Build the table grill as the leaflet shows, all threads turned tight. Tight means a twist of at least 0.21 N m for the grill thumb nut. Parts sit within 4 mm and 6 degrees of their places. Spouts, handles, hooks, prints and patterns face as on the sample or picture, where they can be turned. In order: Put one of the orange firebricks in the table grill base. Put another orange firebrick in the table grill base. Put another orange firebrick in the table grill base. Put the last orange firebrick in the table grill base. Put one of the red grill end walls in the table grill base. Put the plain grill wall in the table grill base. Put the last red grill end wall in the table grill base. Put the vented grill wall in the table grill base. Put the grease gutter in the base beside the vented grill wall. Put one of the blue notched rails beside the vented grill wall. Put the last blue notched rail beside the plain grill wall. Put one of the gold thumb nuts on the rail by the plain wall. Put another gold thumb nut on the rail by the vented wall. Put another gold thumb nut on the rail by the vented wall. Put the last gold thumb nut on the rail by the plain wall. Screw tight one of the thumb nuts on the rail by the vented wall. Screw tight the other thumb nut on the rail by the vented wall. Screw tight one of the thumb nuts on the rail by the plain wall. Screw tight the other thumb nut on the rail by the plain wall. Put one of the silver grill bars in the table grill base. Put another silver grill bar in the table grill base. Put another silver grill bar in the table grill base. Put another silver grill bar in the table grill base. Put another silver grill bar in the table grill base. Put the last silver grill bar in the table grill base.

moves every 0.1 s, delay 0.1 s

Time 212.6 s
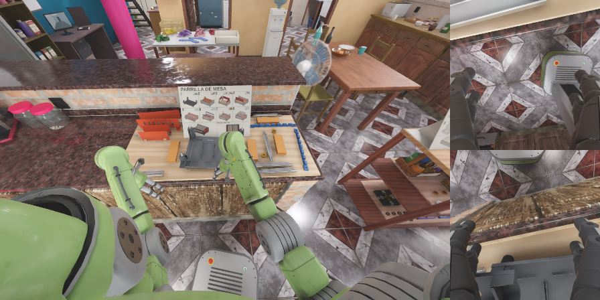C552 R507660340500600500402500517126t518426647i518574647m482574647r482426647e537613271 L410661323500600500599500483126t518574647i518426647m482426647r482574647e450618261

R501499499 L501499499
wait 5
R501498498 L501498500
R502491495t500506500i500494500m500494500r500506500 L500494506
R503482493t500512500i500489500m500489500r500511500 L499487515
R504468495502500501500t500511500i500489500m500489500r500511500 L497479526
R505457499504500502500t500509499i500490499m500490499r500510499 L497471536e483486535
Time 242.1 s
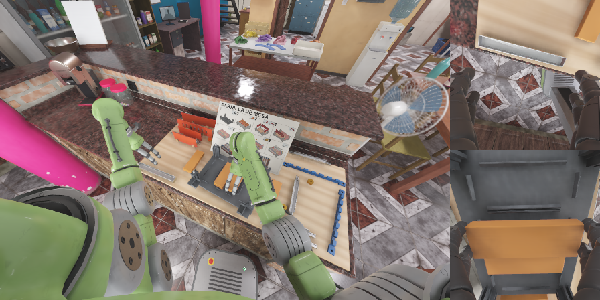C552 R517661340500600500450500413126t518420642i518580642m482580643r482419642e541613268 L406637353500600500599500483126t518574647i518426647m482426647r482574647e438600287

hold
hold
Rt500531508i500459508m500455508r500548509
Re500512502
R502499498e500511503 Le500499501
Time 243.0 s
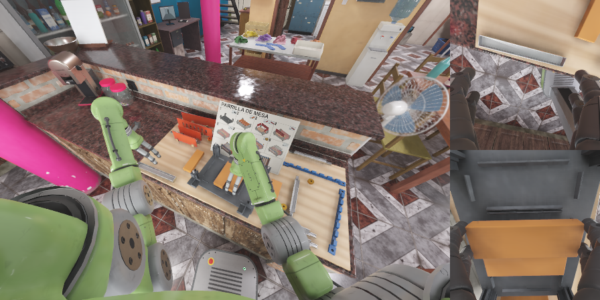C552 R517661340500600500450500413126t518420642i518580642m482580642r482419642e541616268 L406636353500600500599500483126t518574647i518426647m482426647r482574647e438598287

R500503499
R500508499
R501509498e501501499
R501509498
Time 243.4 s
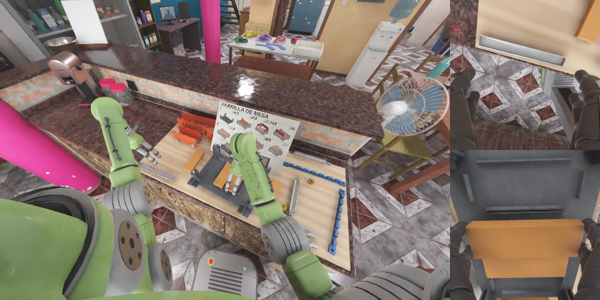C552 R517662340500600500450500413126t518420642i518580642m482580642r482419642e541617269 L406636353500600500599500483126t518574647i518426647m482426647r482574647e438598287

R501507498
R501506499
R501503499
hold
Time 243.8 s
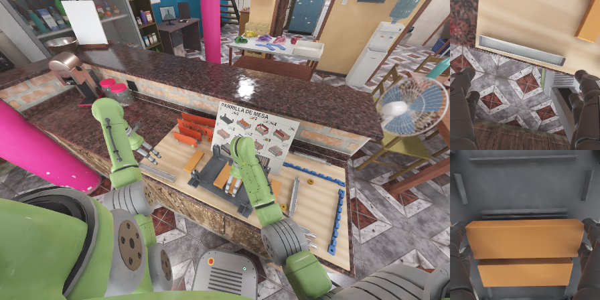C552 R517668340500600500450500413126t518420642i518580642m482580642r482419642e541619268 L406637353500600500599500483126t518574647i518426647m482426647r482574647e438599287

hold
hold
Rt500516505i500480506m500478507r500524507
Rt500501500i500500501m500500501r500500501
R501499499t500499500i500501500m500501500r500499500
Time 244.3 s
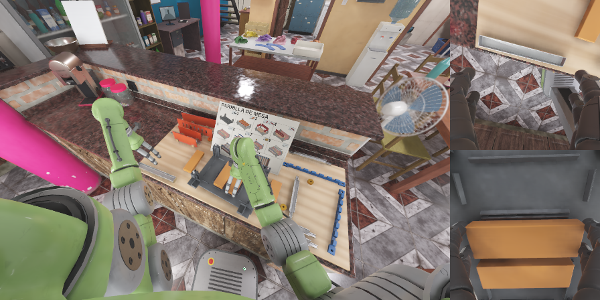C552 R517668340500600500450500413126t518420642i518581642m482581642r482419642e541619268 L406637353500600500599500483126t518574647i518426647m482426647r482574647e438599287

Rt500498499i500500499m500500499r500498499
Rt500498499i500500499m500500499r500499499
Rt500498498i500502498m500502498r500498498
Rt500496497i500504497m500504497r500496496
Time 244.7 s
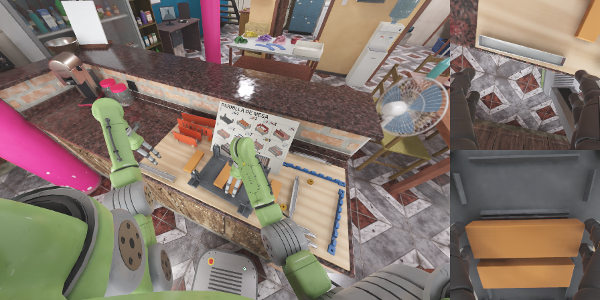C552 R517668340500600500450500413126t518417641i518583640m482583641r482416641e541619268 L406637353500600500599500483126t518574647i518426647m482426647r482574647e438599287

Ri500503498m500503498r500497497
R501495498t500497498i500502499m500501499r500499499
R501488498t500499500i500500501r500500501
R503480500
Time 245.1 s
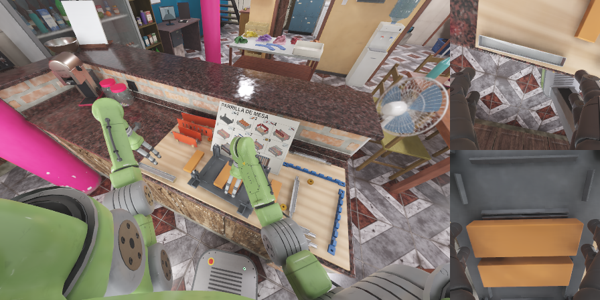C552 R517667340500600500450500413126t518413638i518587638m482586639r482414638e541619268 L406637353500600500599500483126t518574647i518426647m482426647r482574647e438599287

R509475502t500501501
R520474505501500501500m500501500
R532478508
R541480505501499500500
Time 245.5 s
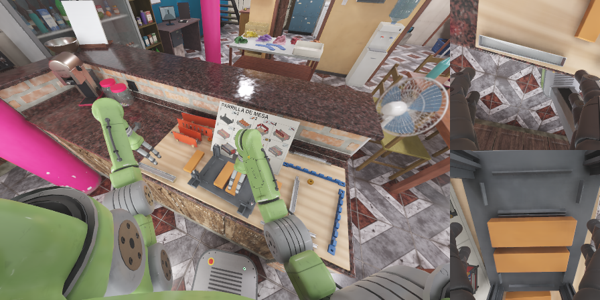C552 R523657342499600501450500413126t518413639i518586639m482586638r482414639e543614269 L406637353500600500599500483126t518574647i518426647m482426647r482574647e438599287

R546479497
R546478487
R544477479
R539482475e511493481
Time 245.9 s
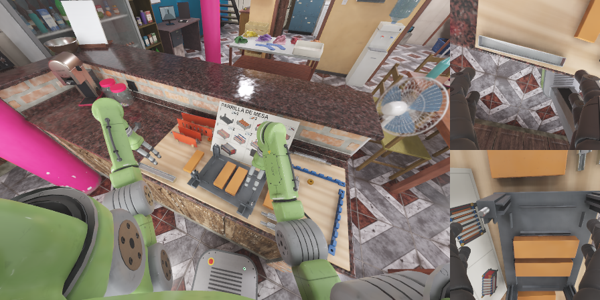C552 R541648340499600502451501413126t518413639i518586639m482587639r482414639e548609266 L406637353500600500599500483126t518574647i518426647m482426647r482574647e438599287

R535491475499500499500e509498483
R530506478498500499500e507504483
R525522482
R518536487
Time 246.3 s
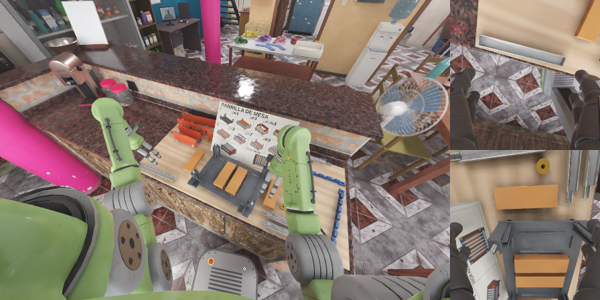C551 R555647331499600501451501413126t518413639i518586639m482587639r482414639e552608258 L406637353500600500599500483126t518574647i518426647m482426647r482574647e438599288

R512545491
R507545494
R504539496
R502528498
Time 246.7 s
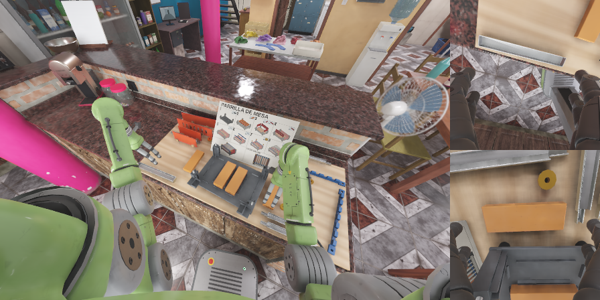C552 R559665328500600500451500413126t518413639i518586639m482587639r482414639e553618253 L406637353500600500599500483126t518574647i518426647m482426647r482574647e438599287

R501516499
R500507499
hold
hold
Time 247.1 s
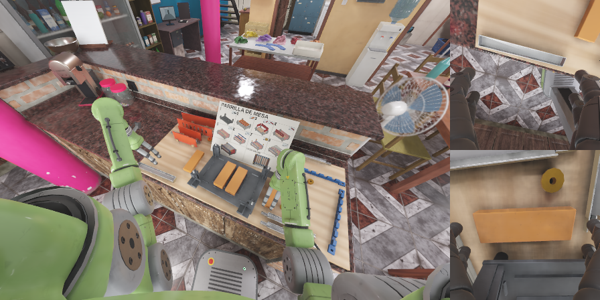C552 R559671328500600500451500413126t518413639i518586639m482587639r482414639e553623252 L406637353500600500599500483126t518574647i518426647m482426647r482574647e438599287

hold
R501506498500499500500t500499500i500502499m500501500r500499499
R501513498500498500500
R501516499i500501499
R501514500
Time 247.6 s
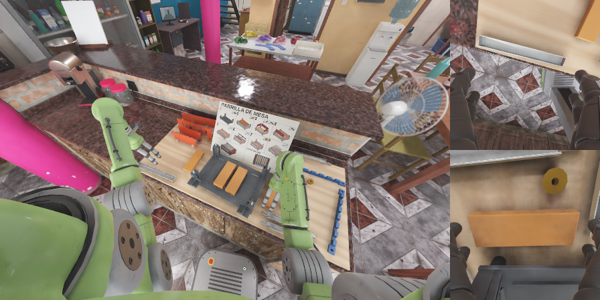C552 R559675328500600500452500412126t518412639i518587639m482588638r482413639e553624252 L406637353500600500599500483126t518574647i518426647m482426647r482574647e438599287

R500508499
R500503498
hold
hold
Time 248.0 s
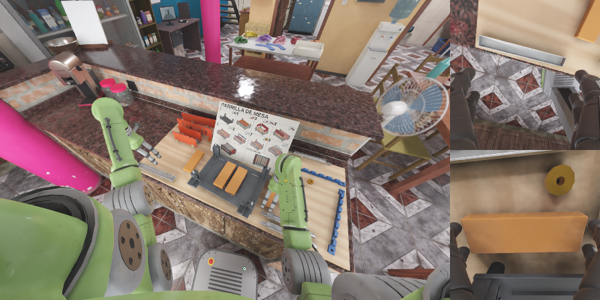C552 R559678328500600500452500412126t518412639i518587638m482588638r482413638e553626251 L406637353500600500599500483126t518574647i518426647m482426647r482574647e438599287

Rt500505503i500498502m500495503r500502502
Rt500507504i500492505m500492504r500508505
Ri500489507m500493504r500511507
Rt500500499i500495503m500495503r500505503
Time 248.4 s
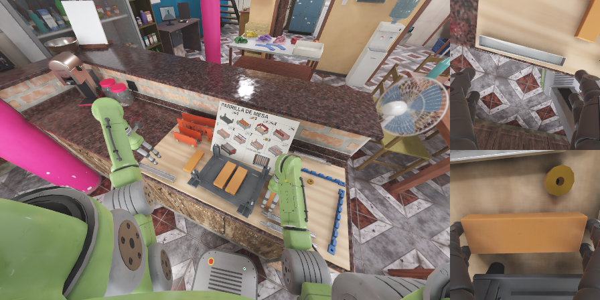C552 R559678328500600500452500412126t518417641i518583641m482583641r482416641e553626251 L406637353500600500599500483126t518574647i518426647m482426647r482574647e438599287

Rt500504502i500493503m500493504r500507503
Rt500516506i500476508m500475508r500525508
Rt500528509i500459509m500458509r500543510
Rt500531508i500453508m500453508r500548509
Rr500548509
Ri500455508
hold
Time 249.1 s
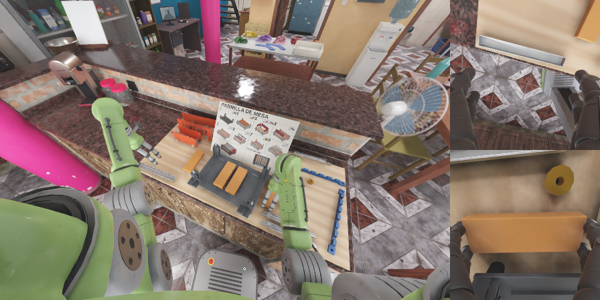C552 R559678328500600500452500412126t518419642i518580643m482580643r482418642e553626251 L406637353500600500599500483126t518574647i518426647m482426647r482574647e438599288

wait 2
R501492499
R501481499
R501467500
R500456501
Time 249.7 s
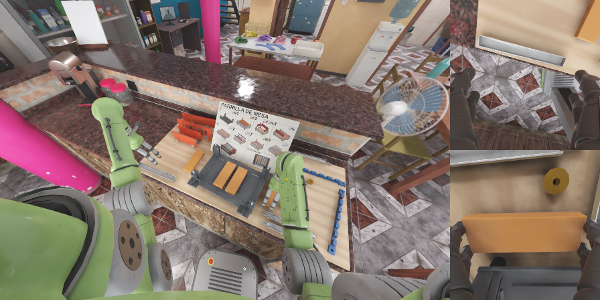C552 R559673328500600500453500412126t518419642i518580643m482580643r482418642e553624251 L406637353500600500599500483126t518574647i518426647m482426647r482574647e438599287

R500447503
R500443506
R501445514
R501450524
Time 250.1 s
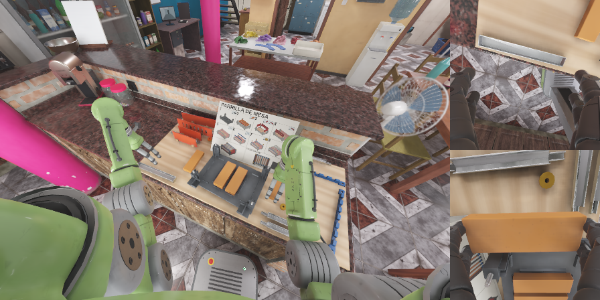C552 R559652330500600500452500412126t518419642i518580643m482580643r482419642e553614255 L406637353500600500599500483126t518574647i518426647m482426647r482574647e438599287

R501461536
R501473544500501500500
R499486548
R496494545e500489543
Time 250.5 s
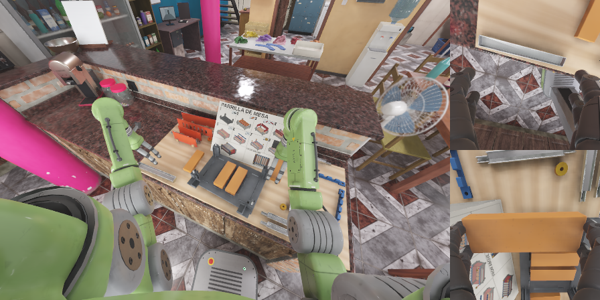C552 R560638346500600499452499412126t518419642i518580643m482580643r482418642e554601271 L406637353500600500599500483126t518574647i518426647m482426647r482574647e438599287

R488498530t500531508i500456508m500455508e496491528
R480497513e492494512
R470496492e488500495
R464495476501501500500e486503481 Le500501502
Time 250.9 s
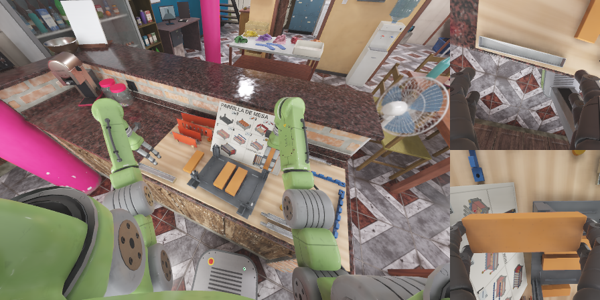C552 R553638356500600499452499413126t518419642i518580643m482580643r482418642e553598282 L406637353500600500599500483126t518574647i518426647m482426647r482574647e438599286

R461496465501501500500
R461500461
R464510462
R468521467
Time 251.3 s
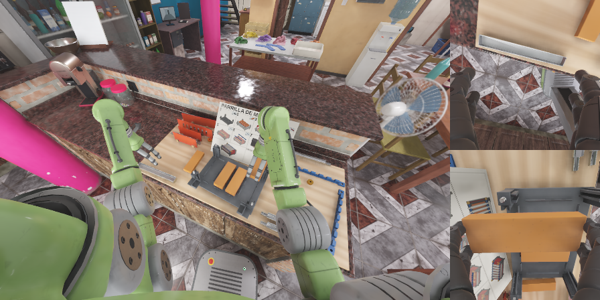C552 R537638343500600501451501413126t518419642i518580643m482580643r482419642e548601272 L406638353500600500599500483126t518574647i518426647m482426647r482574647e438600287

R477534475e496524480
R486543483
R494543491
R498536496500501501500
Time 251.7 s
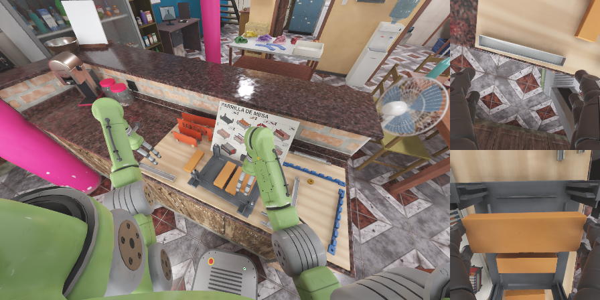C552 R528652334500600500451500413126t518419642i518580643m482580643r482419642e546609262 L406637353500600500599500483126t518574647i518426647m482426647r482574647e438599287

R500524498
R501512498
Rt500532508i500457508m500456508r500548509
hold
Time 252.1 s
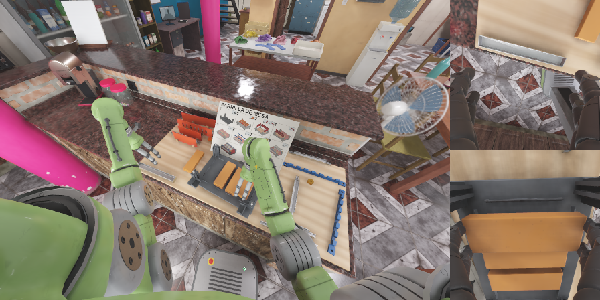C552 R528662334500600500450500413126t518419642i518580643m482580643r482419642e546617261 L406637353500600500599500483126t518574647i518426647m482426647r482574647e438599287

R501498499
hold
R501499499
R503503497
R505507496
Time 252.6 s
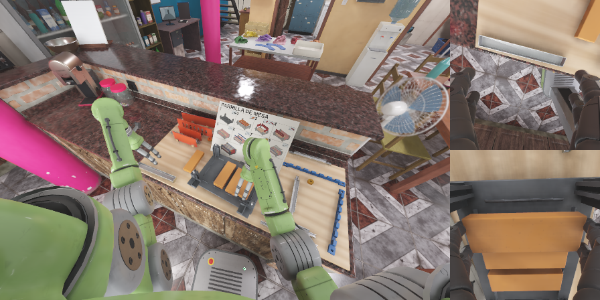C552 R528662334500600500450500413126t518419642i518580643m482580643r482419642e546617261 L406637353500600500599500483126t518574647i518426647m482426647r482574647e438599287

R505509496
R504509497500499499500
R503508498
R501507498500500500500
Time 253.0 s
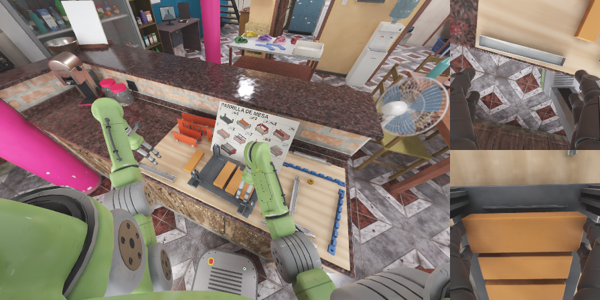C552 R529666333500600500451500413126t518419642i518580643m482580643r482419642e547619259 L406637353500600500599500483126t518574647i518426647m482426647r482574647e438599287

hold
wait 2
R501499498
hold
hold
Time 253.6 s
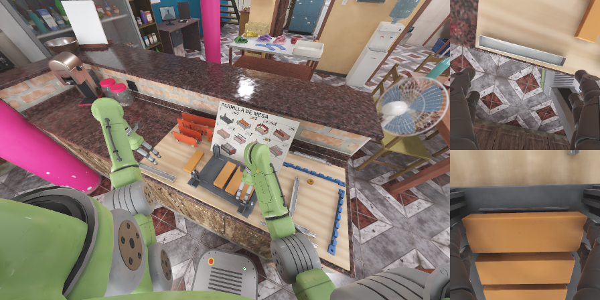C552 R530668333500600500451500413126t518419642i518580643m482580643r482419642e547620259 L406637353500600500599500483126t518574647i518426647m482426647r482574647e438599287

Lt500502499i500498499m500498499r500502499
Lt500509496i500491496m500491496r500509496
Lt500518488i500481489m500481489r500519489
Rt500533508i500458508r500549509 Lt500523484i500476485m500476485r500524485
Lt500519485i500480486m500480486r500520486
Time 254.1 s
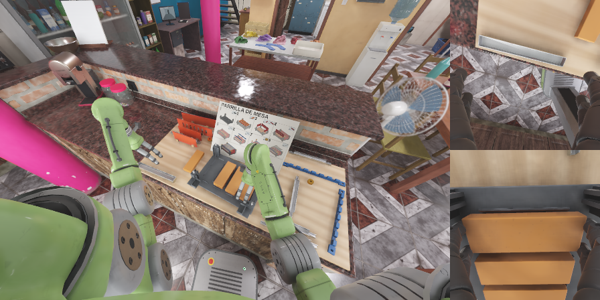C552 R530668333500600500451500413126t518419642i518580643m482580643r482419642e547620259 L406637353500600500599500483126t518587639i518413640m482413640r482587640e438599287

Lt500510491
hold
Lt500500499
hold
R501500499t500516506i500479507m500478507r500524508 Lt500494505i500506504m500506504r500494504
Rt500499500i500500501m500500501r500500501 Lt500489509i500513507m500513507r500487507
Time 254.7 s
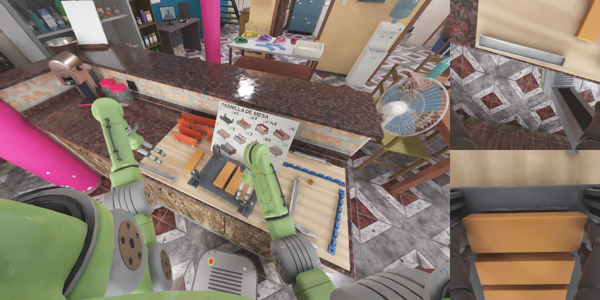C552 R530668333500600500451500413126t518419642i518580642m482580642r482419642e547620259 L406637353500600500599500483126t518601627i518398629m482398629r482602629e438599287

Ri500501500m500501500r500499500 Lt500488509i500512507m500512507r500488507
Rt500499499i500501499m500501499r500499499 Lt500494505i500506503m500506503r500494503
R501499499t500499499i500501499m500501499r500499499 Lt500496503i500504503m500504503r500496503
Rt500498498i500502498m500502498r500498498 Lt500496502i500510505m500510505r500490505
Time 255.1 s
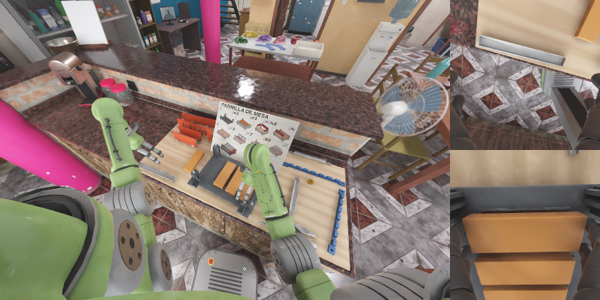C552 R530668333500600500451500413126t518417641i518583641m482583641r482416641e547620259 L406637353500600500599500483126t518589636i518410636m482410636r482590636e438599287

Rt500495496i500505496m500505496r500496496 Lt500499501i500501501m500501501r500499501
Rt500496498m500504497r500497498 Lt500494503i500509504m500509504r500491504
Rt500498500i500502499m500502499r500499500 Lt500486506i500521508m500521508r500479508
Rt500501501i500499501m500499501r500500501 Lt500501500i500497499m500497499r500503499
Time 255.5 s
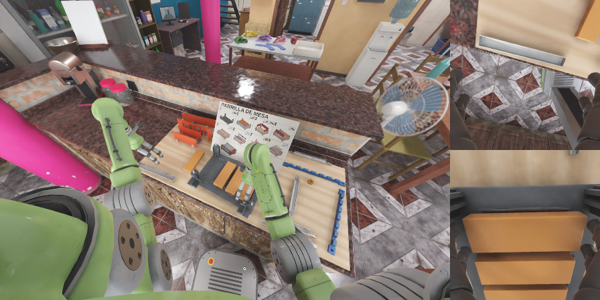C552 R530668333500600500451500413126t518413638i518587638m482587638r482413638e547620259 L406637353500600500599500483126t518586639i518415639m482415639r482585639e438599287

R500496499m500499501 L504500500500503500500
R500488499i500499501 L509502502500507500500t500509496
R499483502 L517505504500513500500
R496481507 L526507507500520500500
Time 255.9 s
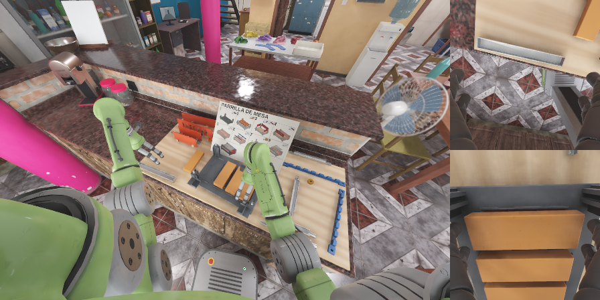C552 R529666333500600500451500413126t518414639i518586639m482586639r482413639e547619259 L408637354500600500598500479126t518586639i518414639m482414639r482586639e439600288

R496478508 L533507511500526500500
R498470506 L536504514500529500500
R502465502 L538502516500530500500
R507462501 L538500516501530500500
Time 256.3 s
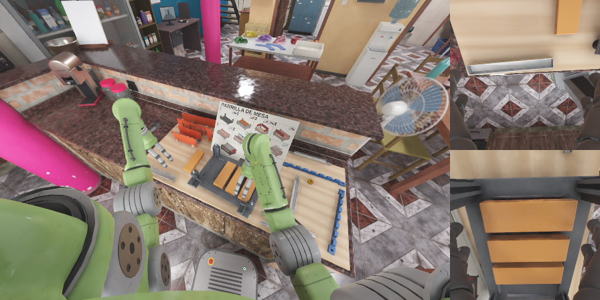C552 R528656336500600500451500413126t518414639i518586639m482586639r482413639e545614263 L420640359500600500585500447126t518588638i518413638m482413638r482587638e443603289

R518466502e501486504 L538500515501530500500e512497510
R532473505e503495507 L538500515500530500500e512493510
R544484509 L538500516500529500500e512492511
R551493512e508496507 L536504516500529500500e512495511
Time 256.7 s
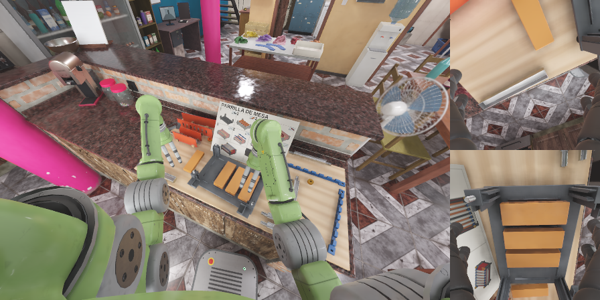C552 R535643338500600501451501413126t518414639i518586639m482586639r482413639e547608266 L435641366500600500554500416126t518588638i518413638m482413638r482587638e448602293

R554499512 L533508515501530499500e511498510
R554502510 L530514512500530499500
R554501506501500499500 L526518510501530500500
R555500501 L521525509501530500500
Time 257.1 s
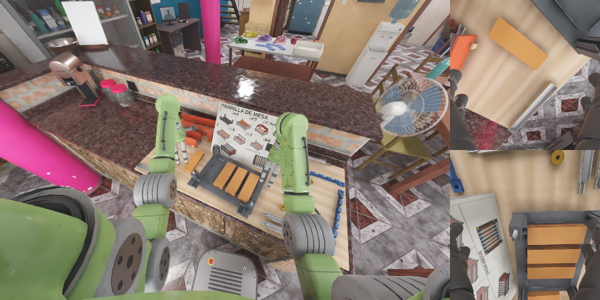C552 R556643343499600500451500413126t518414639i518586639m482586639r482413639e553607270 L449645372500600499513499401126t518588638i518413638m482413638r482587638e452602298

R555498495 L517533506500530500500
R554496490 L513540504500529500500
R553494485 L508542502501523500500
R551492481 L503538501501514499500
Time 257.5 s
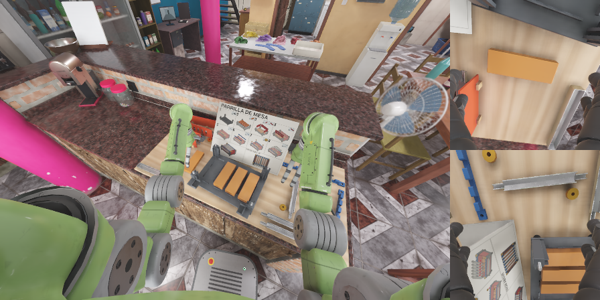C552 R579642342500600501451501413126t518414639i518586639m482586639r482413639e561606271 L456659376499600499470499405126t518588638i518413638m482413638r482587638e455611300

R549491477 L501528499
R547489473 L500516499501501500500
R546489471 L500507498
R546490470499500500500e517494495 L500502499
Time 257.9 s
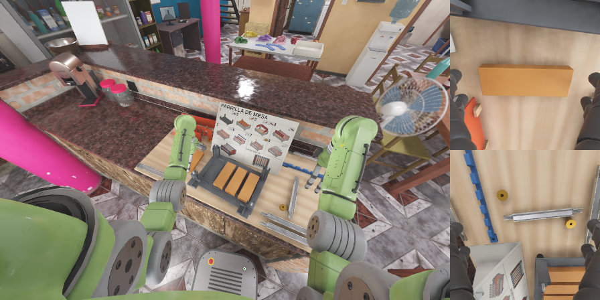C552 R600639333500600501451501413126t518414639i518586639m482586639r482413639e567602267 L457672376500600500459500409126t518588638i518413638m482413638r482587638e455617299

R547493470 L500500499500500500500
R547496471
R543498474
R535503477
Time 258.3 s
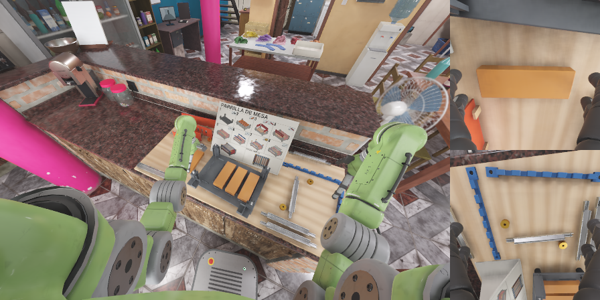C552 R620635321499600501451500413126t518414639i518586639m482586639r482413639e575599264 L458672377500600500458500409126t518588638i518413638m482413638r482587638e456617300

R525505483
R513504489
R505501495
hold
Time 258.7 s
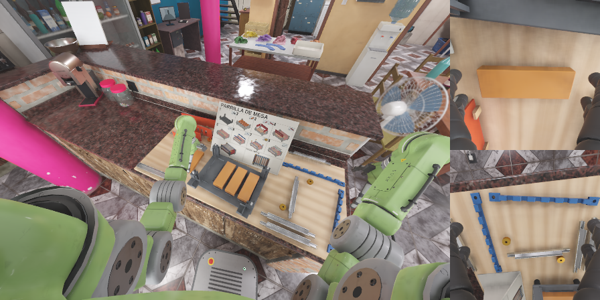C552 R631637314499600501451500413126t518414639i518586639m482586639r482413639e579599263 L457672376500600500458500409126t518588638i518413638m482413638r482587638e455617300

R499500499
L499499499
hold
hold
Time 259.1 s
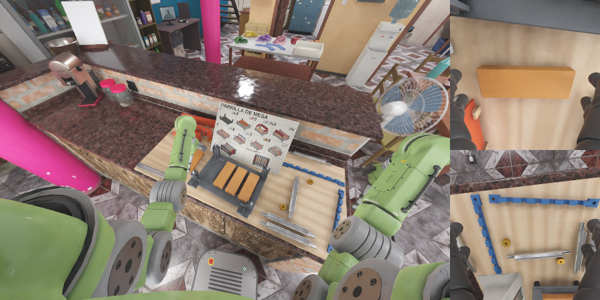C552 R632637314500600500451500413126t518414639i518586639m482586639r482413639e579600263 L458672376500600500458500409126t518588638i518413638m482413638r482587638e456617299

hold
R498499499 L498499498
R497499499
hold
hold
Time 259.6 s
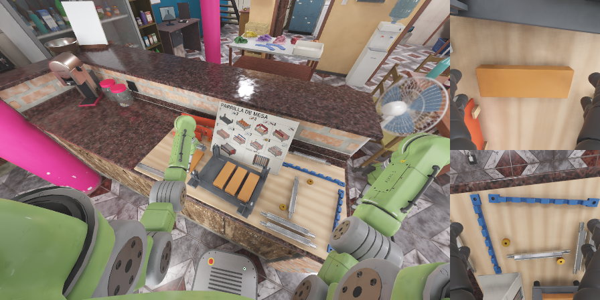C552 R631637314500600500451500413126t518414639i518586639m482586639r482413639e579600263 L457672376500600500458500409126t518588638i518413638m482413638r482587638e455617299

hold
L505494501t500494504i500507504m500507504r500493504
L511487502t500488508i500512508m500512508r500488508
L519478503t500488508i500512508m500512508r500488508
L526471503t500494502i500511504m500511504r500489504
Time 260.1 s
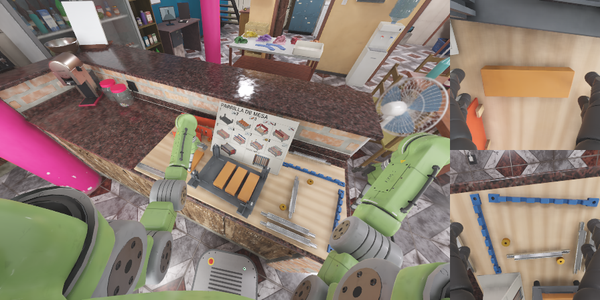C552 R632637314500600500451500413126t518414639i518586639m482586639r482413639e579600263 L459669377500600500459500409126t518582642i518418642m482418642r482582642e456616300

L530465504t500502498i500503501m500503501r500496501
L532463503t500499500i500501500m500501500r500499500
L532463495t500499501
L530465485i500505502m500505502r500495502
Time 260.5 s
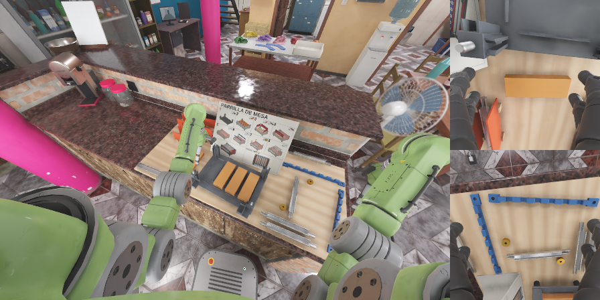C552 R631637314500600500451500413126t518414639i518586639m482586639r482413639e579600263 L470658379500600500458500409126t518577644i518426646m482426646r482573646e461608303

L525470472t500498502i500500501m500500501r500500501
L521475463t500498501r500501500
L518483457
L516492457e501501469
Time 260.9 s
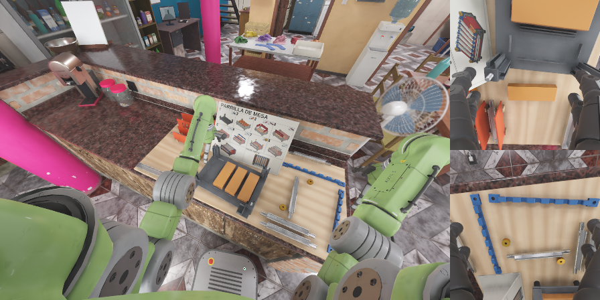C552 R631637314500600500451500413126t518414639i518586639m482586639r482413639e579600262 L483643369500600501458501409126t518574647i518426647m482426647r482573647e465601296

L512504464e500508473
R499499500e501500501 L508512474e499513481
L504512485
L502509493
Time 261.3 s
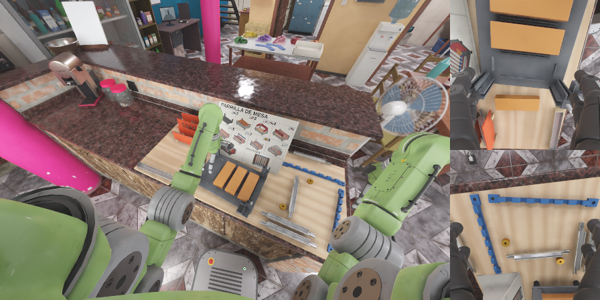C551 R632637314500600500451500413126t518414639i518586639m482586639r482413639e579599263 L489642355500600501458501409126t518574647i518426647m482426647r482574646e465603285

L500504497
hold
hold
hold
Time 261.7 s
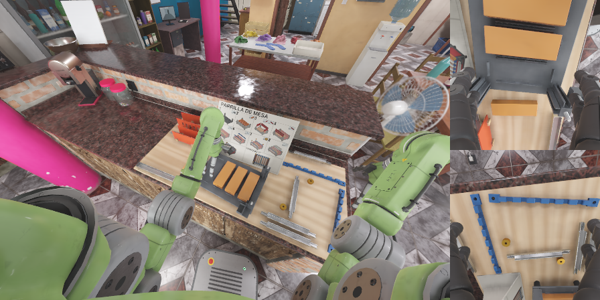C552 R632636314500600500451500413126t518414639i518586639m482586639r482413639e579599263 L489644353500600500458500409126t518574647i518426647m482426647r482574646e465604283

hold
B500501498
B498505493
B495511485
